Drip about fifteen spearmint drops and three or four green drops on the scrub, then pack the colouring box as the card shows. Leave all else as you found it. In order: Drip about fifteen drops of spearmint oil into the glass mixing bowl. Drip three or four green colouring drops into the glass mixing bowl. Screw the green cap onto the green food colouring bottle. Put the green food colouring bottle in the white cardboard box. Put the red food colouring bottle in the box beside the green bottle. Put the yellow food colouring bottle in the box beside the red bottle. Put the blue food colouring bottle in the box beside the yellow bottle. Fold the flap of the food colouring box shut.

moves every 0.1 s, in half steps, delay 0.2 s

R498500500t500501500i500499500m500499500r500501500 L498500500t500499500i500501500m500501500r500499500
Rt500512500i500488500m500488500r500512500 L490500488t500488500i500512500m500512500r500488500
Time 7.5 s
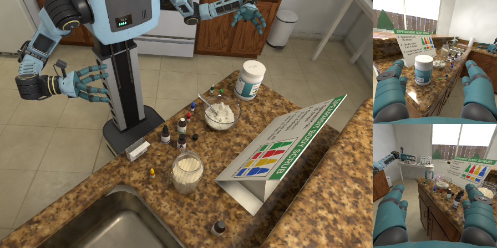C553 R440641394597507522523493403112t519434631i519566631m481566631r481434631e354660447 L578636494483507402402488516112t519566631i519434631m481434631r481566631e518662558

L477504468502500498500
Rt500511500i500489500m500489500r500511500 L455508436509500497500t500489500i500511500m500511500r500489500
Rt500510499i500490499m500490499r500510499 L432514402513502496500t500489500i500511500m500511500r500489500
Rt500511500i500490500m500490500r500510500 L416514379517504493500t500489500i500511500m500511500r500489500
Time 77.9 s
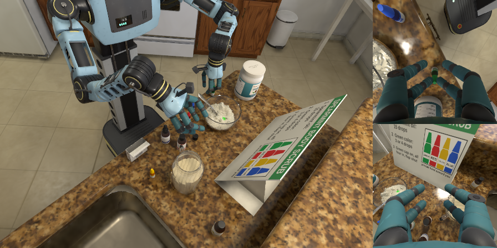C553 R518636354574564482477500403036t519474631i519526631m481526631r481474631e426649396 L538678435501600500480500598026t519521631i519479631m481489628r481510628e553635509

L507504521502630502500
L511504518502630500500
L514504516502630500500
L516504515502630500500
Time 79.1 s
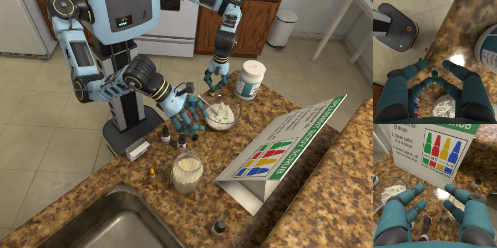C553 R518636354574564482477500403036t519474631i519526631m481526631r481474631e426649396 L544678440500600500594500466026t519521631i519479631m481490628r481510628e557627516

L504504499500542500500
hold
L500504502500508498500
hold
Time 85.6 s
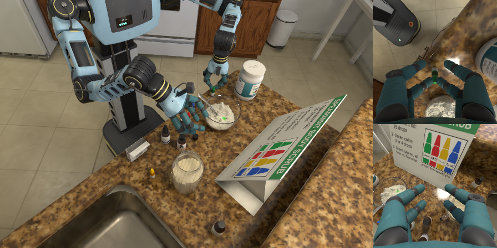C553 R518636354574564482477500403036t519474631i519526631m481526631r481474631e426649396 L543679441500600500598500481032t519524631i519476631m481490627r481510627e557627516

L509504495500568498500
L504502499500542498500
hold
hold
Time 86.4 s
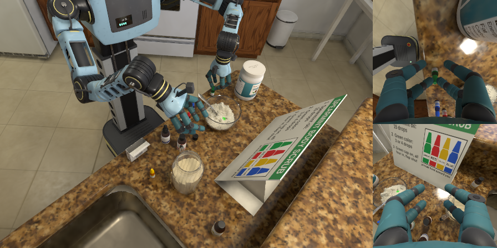C553 R518636354574564482477500403036t519474631i519526631m481526631r481474631e426649396 L546679439500600499568499427032t519524631i519476631m481490627r481511627e557626516

L494450497500496500500
L480420487500488500500
L462400474502476500500
L434388459502460500500
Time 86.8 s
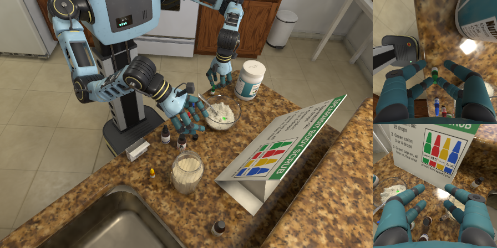C553 R518636353574564482477500403036t519474631i519526631m481526631r481474631e426649396 L546675439500600499569499428032t519524631i519476631m481490627r481511627e557625515

L409390447502446500500e487450413
L386422441502434498500e479452403
L372464441502426498500e471456402
L376506450500430498500e466472410
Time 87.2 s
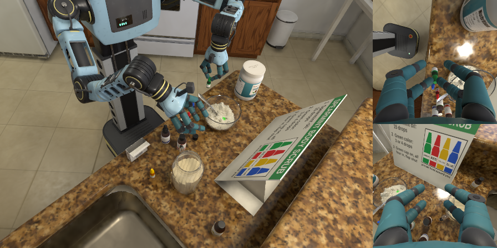C553 R518636354574564482477500403036t519474631i519526631m481526631r481474631e426649396 L535658433500600500583500444032t519524631i519476631m481490627r481511627e557620506

L391530460498438500500e469492430
L417536473498454502500
L442530483498468502500
L465520492498482502500
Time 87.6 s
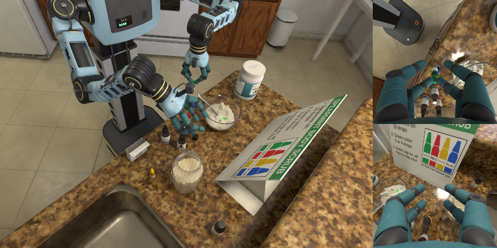C553 R517636353574564482477500403036t519474631i519526631m481526631r481474631e426649396 L515659424502600501598499481032t519524631i519476631m481490627r481511627e551615490

hold
hold
hold
hold
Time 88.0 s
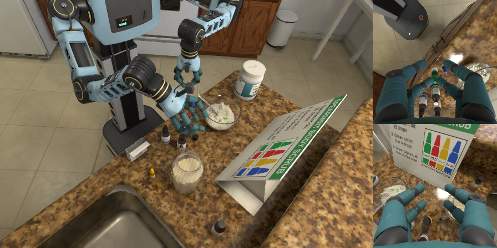C553 R518636353574564482477500403036t519474631i519526631m481526631r481474631e426649396 L511661422501600500599499489032t519524631i519476631m481490627r481511627e550616488

hold
hold
B500498499
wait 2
B500500499
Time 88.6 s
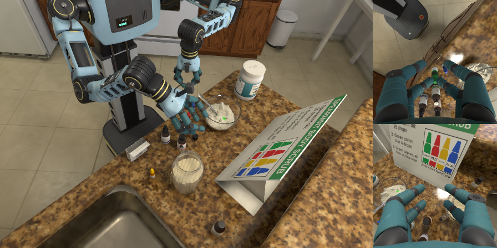C553 R517636353574564482476500403036t519474631i519526631m481526631r481474631e426649395 L511661422501600500599499489032t519524631i519476631m481490627r481511627e549616487

B501499499
B501499499
B500499499
B500498498
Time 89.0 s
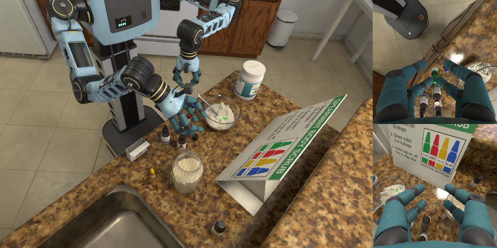C553 R517636353574564482476500403036t519474631i519526631m481526631r481474631e425649395 L510661422501600500599499488032t519524631i519476631m481490627r481511627e549616487

B501497498
B501497498
B500497497
B500497497
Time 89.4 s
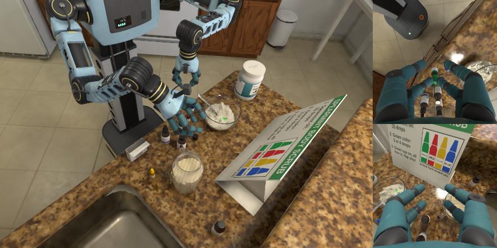C553 R515636351574564481476500403036t519474631i519526631m481526631r481474631e424649394 L509661421501600500599499488032t519524631i519476631m481490627r481511627e548616485

B501497497
B501496497
B501496496
B501496496
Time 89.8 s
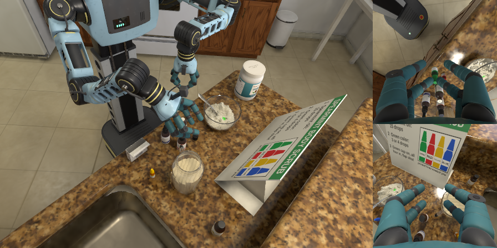C553 R513636350574564481475500403036t519474631i519526631m481526631r481474631e423649394 L508661419501600500599499487032t519524631i519476631m481490627r481511627e548616484

B501496496
B501495496
B501495496
B501495496
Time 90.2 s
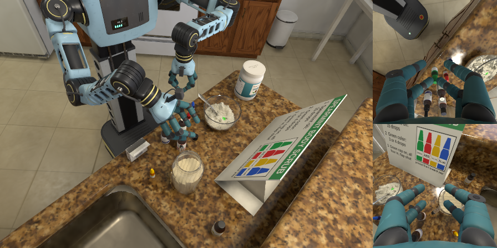C553 R510636347574564480474500404036t519474631i519526631m481526631r481474631e420649392 L506661416501600500599499486032t519524631i519476631m481490627r481511627e546616480

B501495495
B502495495
B502495496
B501494496
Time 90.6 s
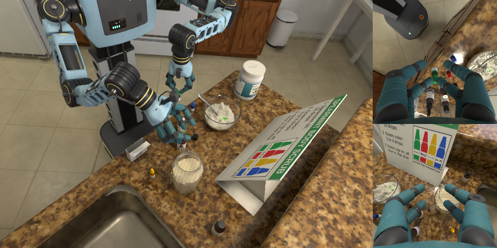C553 R507636345574564479473500404036t519474631i519526631m481526631r481474631e418649391 L504661414501600500599499485032t519524631i519476631m481490627r481511627e545616478

B501494495
B501495495
B501495495
B501495495
